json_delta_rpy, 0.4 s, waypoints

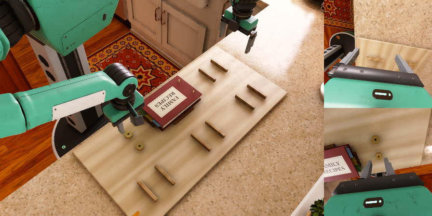R 453 -165 987, 1 -1 -100, -18 -98 0, 37. L 532 343 1013, 1 0 -100, 99 -14 1, 110. Base. Camera 830 -474 1751, -36 46 -82, 79 62 0

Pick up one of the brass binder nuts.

{"right": {"position": {"x": 0.8, "y": -2.0, "z": -45.8}}, "left": {"position": {"x": 0.2, "y": 0.0, "z": -0.1}}, "base": {"forward": 0.0, "left": -0.1, "turn_left": 0.0}}
